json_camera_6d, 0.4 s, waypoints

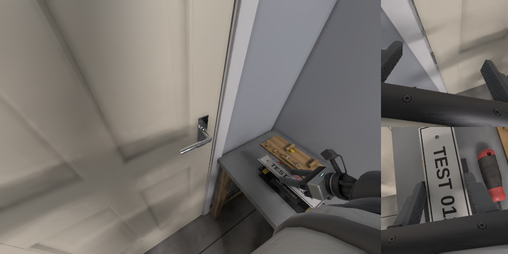R 357 177 510, -34 14 93, 87 -33 37, 55. L -480 105 -61, -23 -13 96, 96 16 25, 110. Base. Head -26 41. Camera 1365, 0 -75 -66
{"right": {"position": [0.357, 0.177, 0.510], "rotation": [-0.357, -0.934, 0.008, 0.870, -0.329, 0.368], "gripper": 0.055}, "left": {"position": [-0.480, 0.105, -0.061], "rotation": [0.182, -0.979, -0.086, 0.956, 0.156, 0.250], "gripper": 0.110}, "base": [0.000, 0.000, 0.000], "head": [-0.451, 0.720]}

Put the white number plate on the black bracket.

{"right": {"position": [0.313, 0.216, 0.476], "rotation": [-0.358, -0.934, 0.005, 0.866, -0.330, 0.375], "gripper": 0.045}, "left": {"position": [-0.480, 0.105, -0.061], "rotation": [0.182, -0.979, -0.086, 0.956, 0.156, 0.249], "gripper": 0.110}, "base": [0.000, 0.000, 0.000], "head": [-0.449, 0.719]}
